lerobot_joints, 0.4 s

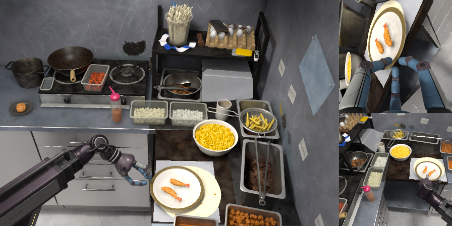R joints -49 17 20 -47 -68 -109, 547 325 40, 76 -15 -63, -62 12 -78, 17, tips 0 -17 146, 14 8 146, -15 8 147. Torso joints 615. Camera 620 -481 1104, 1 75 -66, 100 1 3
{"j1.pos": -49.5, "j2.pos": 17.2, "j3.pos": 19.5, "j4.pos": -47.1, "j5.pos": -67.7, "j6.pos": -109.4, "grip.pos": 12, "thumb_x.pos": 0.0, "thumb_y.pos": -16.9, "thumb_z.pos": 146.3, "index_x.pos": 14.3, "index_y.pos": 8.4, "index_z.pos": 146.3, "middle_x.pos": -14.5, "middle_y.pos": 8.3, "middle_z.pos": 146.8, "t1.pos": 615.0}

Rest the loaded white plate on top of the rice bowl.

{"j1.pos": -47.1, "j2.pos": 22.8, "j3.pos": 25.2, "j4.pos": -41.7, "j5.pos": -67.8, "j6.pos": -113.1, "grip.pos": 13, "thumb_x.pos": 0.0, "thumb_y.pos": -17.1, "thumb_z.pos": 146.4, "index_x.pos": 14.7, "index_y.pos": 8.7, "index_z.pos": 146.6, "middle_x.pos": -15.2, "middle_y.pos": 8.7, "middle_z.pos": 146.9, "t1.pos": 615.0}
